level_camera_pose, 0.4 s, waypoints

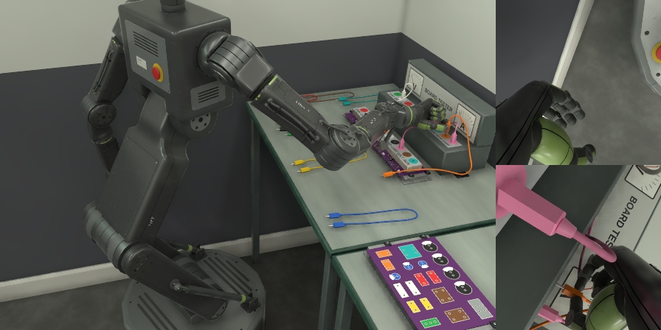R 593 746 1324, 93 17 -31, 31 4 95, 1, tips 18 35 107, 20 56 109, 7 45 62, -10 43 56, -22 42 51. L -523 1230 1412, -33 65 -68, 6 -71 -71, 36, tips 15 -21 124, 21 -72 126, 4 -73 125, -12 -73 122, -27 -75 109. Base. Camera 1668, 0 55 83, 100 1 0
R648686581593517469531504595001t500500500i500500500m500500500r500500500l500500500 L369807603467565432506429429036t500500500i500500500m500500500r500500500l500500500 B500500500

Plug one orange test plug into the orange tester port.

R648688581593517469531504595000t500511495i500490494m500499501l501499501 L369807603467565432506429429037m500499500l500499500
